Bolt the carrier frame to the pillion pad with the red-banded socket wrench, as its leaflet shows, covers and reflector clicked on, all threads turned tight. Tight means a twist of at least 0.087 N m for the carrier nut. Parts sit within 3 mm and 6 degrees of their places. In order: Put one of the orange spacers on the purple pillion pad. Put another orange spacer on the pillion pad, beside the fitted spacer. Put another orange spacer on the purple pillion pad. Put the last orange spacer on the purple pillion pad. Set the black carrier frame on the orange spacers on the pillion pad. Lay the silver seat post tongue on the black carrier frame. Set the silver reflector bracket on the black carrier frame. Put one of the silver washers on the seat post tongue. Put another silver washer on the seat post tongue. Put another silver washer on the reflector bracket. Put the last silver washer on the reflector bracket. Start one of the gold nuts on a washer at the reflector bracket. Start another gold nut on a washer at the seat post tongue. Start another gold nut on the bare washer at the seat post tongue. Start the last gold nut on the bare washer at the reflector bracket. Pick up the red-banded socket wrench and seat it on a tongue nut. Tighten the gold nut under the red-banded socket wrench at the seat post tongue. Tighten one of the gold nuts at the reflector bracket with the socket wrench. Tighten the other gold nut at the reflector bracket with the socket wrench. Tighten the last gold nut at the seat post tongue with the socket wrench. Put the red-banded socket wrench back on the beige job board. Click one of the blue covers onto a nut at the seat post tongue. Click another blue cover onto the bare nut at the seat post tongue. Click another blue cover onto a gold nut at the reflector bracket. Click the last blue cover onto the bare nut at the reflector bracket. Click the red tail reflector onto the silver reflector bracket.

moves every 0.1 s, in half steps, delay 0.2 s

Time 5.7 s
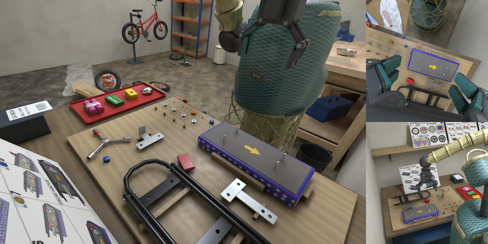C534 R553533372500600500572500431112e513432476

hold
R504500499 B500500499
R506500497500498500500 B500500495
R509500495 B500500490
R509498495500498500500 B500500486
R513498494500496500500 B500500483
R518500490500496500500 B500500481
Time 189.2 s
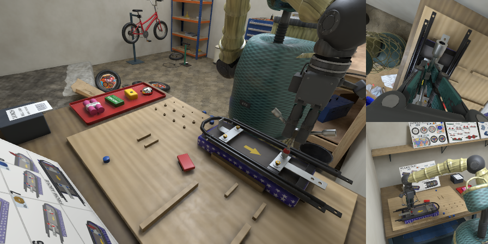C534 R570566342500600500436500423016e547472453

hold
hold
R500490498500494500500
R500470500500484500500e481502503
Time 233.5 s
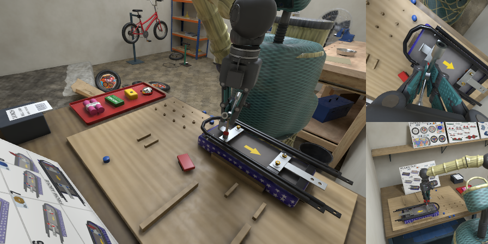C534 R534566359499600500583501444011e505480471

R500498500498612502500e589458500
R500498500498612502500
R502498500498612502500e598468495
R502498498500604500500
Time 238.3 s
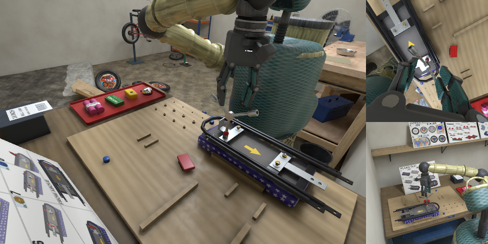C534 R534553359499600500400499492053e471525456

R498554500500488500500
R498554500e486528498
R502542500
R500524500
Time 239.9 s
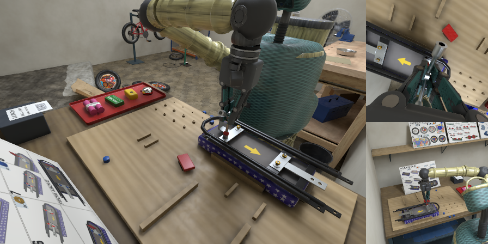C534 R534566359499600500428499570011e472520460

R500498500498606502500
R500498500498608502500e528450518
R500498500500608502500
R500498500500608502500e536448515
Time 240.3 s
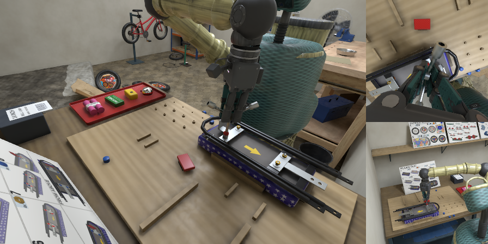C534 R534566359499600500503500600011e477509464

R502498500498610502500
R502498500498612502500e544446516
R500496500500612502500
R500498500500612500500e555446514
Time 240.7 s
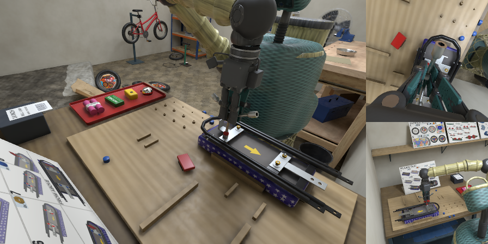C534 R534566359499600500569501572011e485497467

R500498500498612500500
R500496500498612502500e563446511
R500496500500612502500
R500498498500612502500e576450507
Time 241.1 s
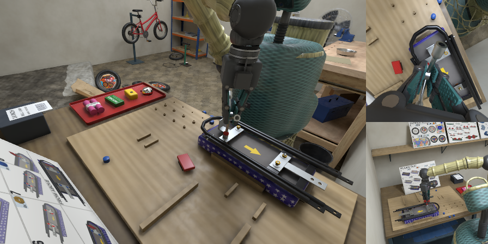C534 R534566359500600500599500483011e497485470

R500498500498612502500
R500498500498612502500e586454504
R502496500498612500500
R502496498498612500500e595462497
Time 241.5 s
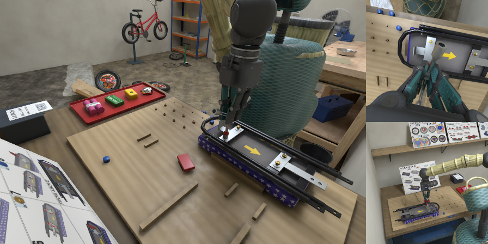C534 R534566359499600500551500414011e514474472

R500498500500612502500
R500498500500604502500e594476491
R500498500500588502500e561486494
R500498500498562500500e520496499
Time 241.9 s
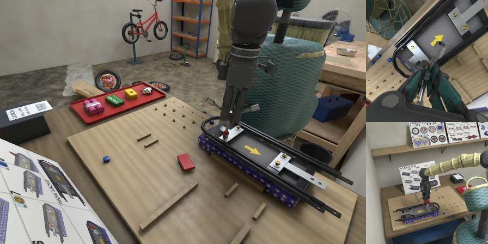C534 R534566359499600500468500405011e535466471

R500498500498528500500
R500498500500506500500
hold
R500500500
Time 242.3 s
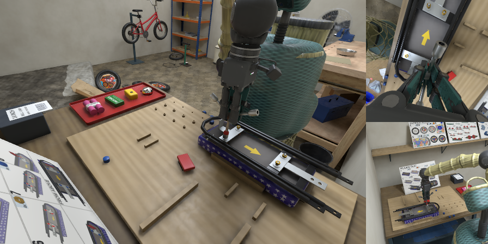C534 R534566359499600500435499424011e542464470

R500500500500500500540
R500500500500500500540
R500500500500500500540
R500500500500500500524
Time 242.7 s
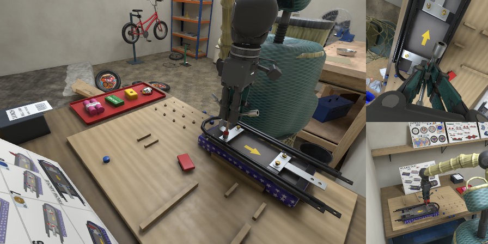C534 R534566359499600500435500424019e543464470

hold
hold
R500490500500494500500
R502470502500484500500e484498514
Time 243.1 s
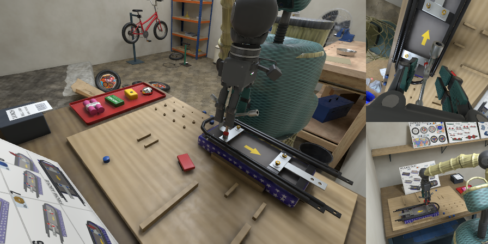C534 R534566359499600500435500424054e543464470

R502454502500466500500e467500520
R502450500500440500500e447506519
R500456498500416500500e429514514
R500470500502402500500e418524509
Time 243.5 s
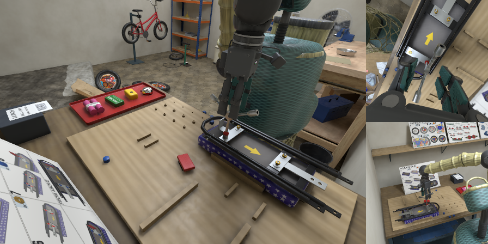C534 R535559359499600500452500412054e539464473

R500482500502394500500e415532504
R500494500502392500500e415538498
R500500500502392500500
R500502500502392498500e422546491
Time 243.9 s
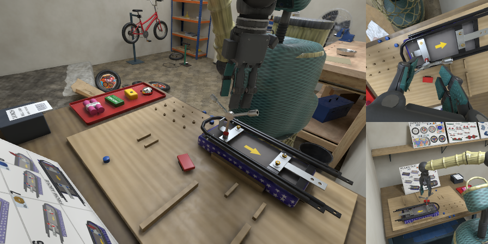C534 R535553359499600500527500404054e522469475

R500502500502392498500
R498502500500394498500e431550488
R502500500500392500500
R502502500502392500500e442552484
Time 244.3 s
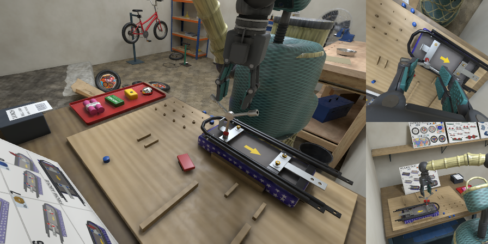C534 R534553359499600500584501446054e505479473

R502502500502392500500
R500502500502392498500e448554481
R502500500502392498500
R500502500502392500500e458554480
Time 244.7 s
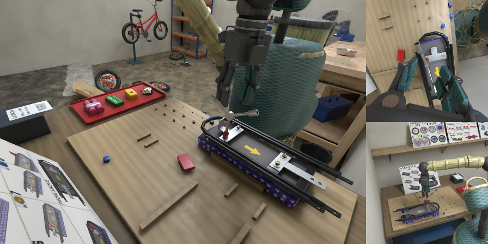C534 R534553359499600500597501526054e492490470

R500502500500392500500
R500500500500392498500e465552479
R502500500502392498500
R502502500502392500500e473550476
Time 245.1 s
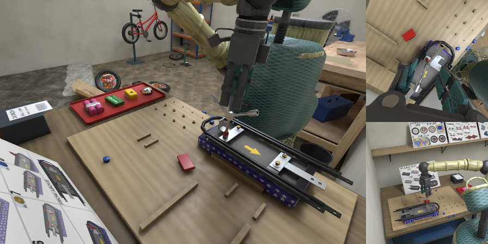C534 R534553359499600500536501593054e482501466

R502502500502392500500
R500502500502392498500e479550479
R502500500500394498500e479552477
R502500498500396500500
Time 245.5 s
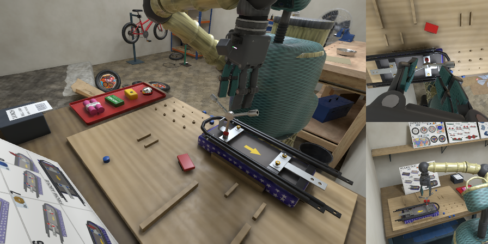C534 R534553359499600500465499593054e476512462

R500500500500396500500e487542480
R502500500502396500500
R500504500502400498500
R500504500500408498500e496506497
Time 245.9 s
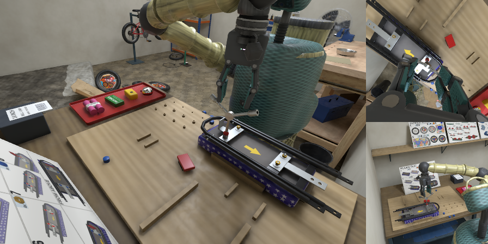C534 R535553359499600500404499529054e472523457

R500514500500424500500
R500536500500458500500
R500556500
R498554500e486530498
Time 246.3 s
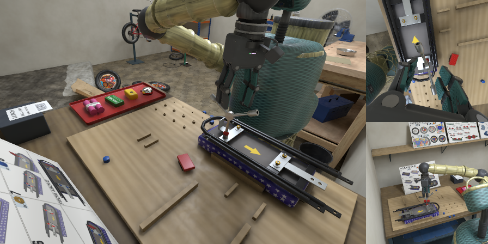C534 R534554359499600500404499471054e471526455

R500540500e490526497
R502522500
hold
hold
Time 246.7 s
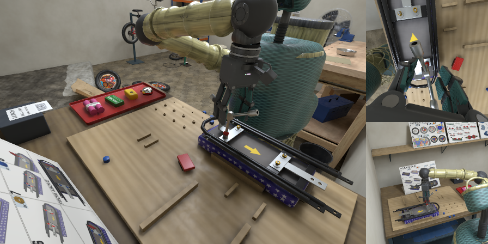C534 R534566359499600500406499466054e468532455

R500500500
hold
R500500500500500500460
R500500500500522500460
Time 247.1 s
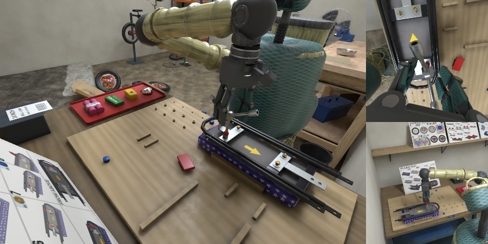C534 R534566359499600500406499466054e468533455

R500500498500554502460e505480507
R502498500500578502476
R502498500500592500500e510464514
R500498500498602500500
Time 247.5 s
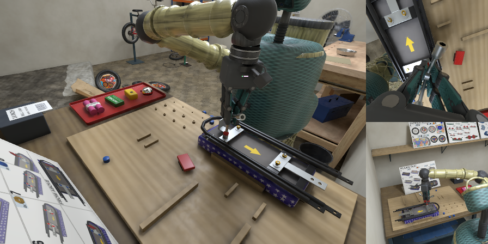C534 R534566359499600500401499485012e468531456

R500498500498606502497e516456516
R500498500500608502500
R500498500500606500500e520454517
R500498500498606500500e520456517
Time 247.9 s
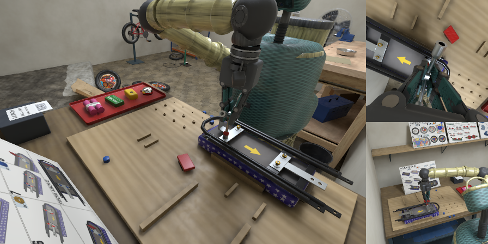C534 R534566359499600500418499557011e471521459

R500498500498608502500e524454515
R500498500500608502500
R500498500500606502500e530448516
R500496500500606502500
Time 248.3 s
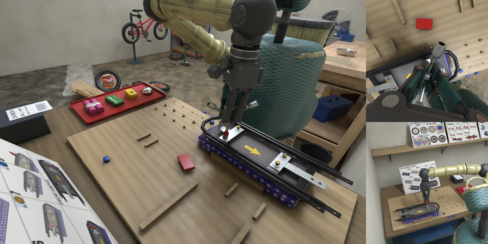C534 R534566359499600500497500600011e476511463

R500498500500610502500e538448515
R502496500498612502500
R500498500498612502500e546446517
R500496500500612502500
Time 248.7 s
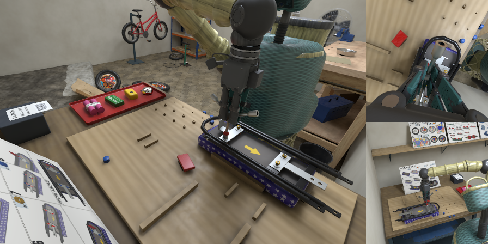C534 R534566359499600500572500569011e484500466

R500498500500612500500e555446512
R502498500498612502500e557446512
R500498500498612502500
R500496500498612502500e574448508
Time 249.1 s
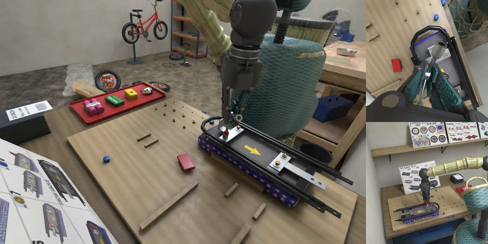C534 R534566359500600500600501490011e495487470

R500496498500612502500
R500498500498612500500e582454503
R502498500498612502500
R502496500498612502500e591460499
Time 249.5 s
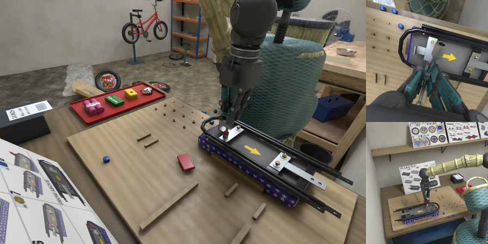C534 R534566359499600500557501418011e511476471

R502496498500612500500
R500498500498608500500
R500498500498592502500e586478494
R500498500500572502500
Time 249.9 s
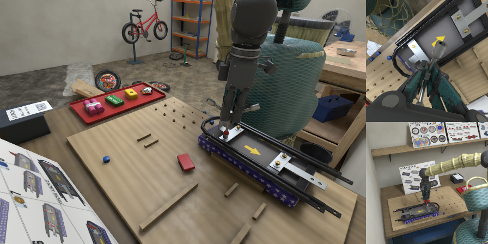C534 R534566359500600500474500403011e531467471

R498498500500540500500
hold
hold
hold
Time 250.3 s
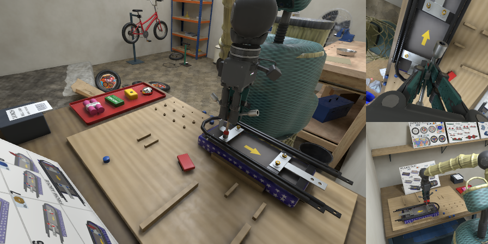C534 R534566359500600500435500424011e545464470

R500500500500500502540
R500500500500500502540
R502500500500500500540
hold
